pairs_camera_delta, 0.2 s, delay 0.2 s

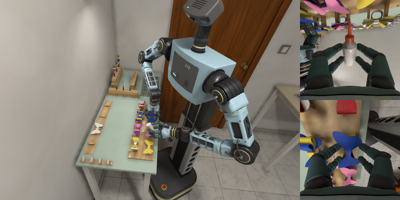R 18 126 1238, -6 75 65, 99 10 -2, 41, tips 19 -28 131, 19 28 131, -19 29 131, -19 -29 131. L 10 181 1035, -89 -6 46, -41 57 -71, 27, tips 19 21 131, 19 -22 131, -19 -22 131, -19 21 131. Base. Camera 963, 7 -76 -65

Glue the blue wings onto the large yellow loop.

R: position x=-1 y=+1 z=+2 rotation rx=+0.1 ry=-0.3 rz=-0.2 grip=-15 thumb thumb_x=+0 thumb_y=+2 thumb_z=+0 index index_x=+0 index_y=-3 index_z=+0 middle middle_x=+0 middle_y=-3 middle_z=-1 ring ring_x=+0 ring_y=+4 ring_z=-1 | L: position x=+0 y=+0 z=+0 rotation rx=+0.0 ry=+0.0 rz=+0.2 grip=-15 thumb thumb_x=+0 thumb_y=-4 thumb_z=-1 index index_x=+3 index_y=+7 index_z=-2 middle middle_x=+1 middle_y=+7 middle_z=-2 ring ring_x=+0 ring_y=-7 ring_z=-2 | base forward=+0 left=+0 turn_left=+0.0
